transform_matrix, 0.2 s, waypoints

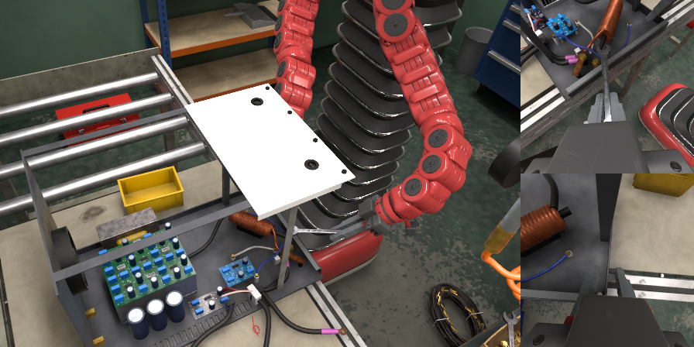R 467 182 43, 42 0 -91, 0 -100 0, 26. L 357 436 84, 50 -39 -77, -57 -82 4, 9. Camera 856 863 916, -37 -59 -72, -87 48 6
right matrix: 0.906 0.002 0.424 0.467 0.004 -1.000 -0.003 0.182 0.424 0.005 -0.906 0.043; gripper: 0.026
left matrix: 0.648 -0.571 0.504 0.357 -0.418 -0.820 -0.391 0.436 0.636 0.043 -0.770 0.084; gripper: 0.009

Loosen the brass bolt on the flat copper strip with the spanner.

right matrix: 0.903 0.002 0.429 0.468 0.002 -1.000 0.001 0.181 0.429 0.000 -0.903 0.042; gripper: 0.000
left matrix: 0.646 -0.573 0.505 0.357 -0.418 -0.818 -0.394 0.436 0.639 0.044 -0.768 0.084; gripper: 0.000
